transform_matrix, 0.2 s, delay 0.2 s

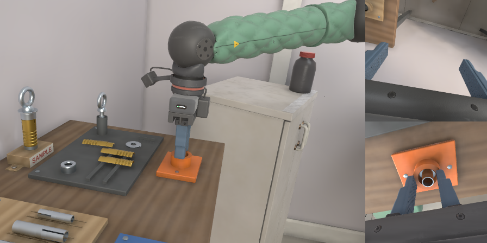R 616 -464 38, 1 -1 -100, -2 -100 1, 32. L 867 190 238, 0 0 -100, 0 100 0, 110. Base. Camera 544 116 302, 12 -94 -33, -98 -16 9
right matrix: 1.000 -0.018 0.005 0.616 -0.018 -1.000 -0.006 -0.464 0.005 0.006 -1.000 0.038; gripper: 0.032
left matrix: -1.000 0.000 -0.002 0.867 0.000 1.000 0.002 0.190 0.002 0.002 -1.000 0.238; gripper: 0.110
base: 0.000 0.000 0.000

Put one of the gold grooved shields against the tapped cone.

right matrix: 0.999 -0.018 -0.045 0.629 -0.018 -1.000 -0.004 -0.460 -0.045 0.005 -0.999 0.056
left matrix: -1.000 0.000 -0.001 0.867 0.000 1.000 0.001 0.189 0.001 0.001 -1.000 0.238
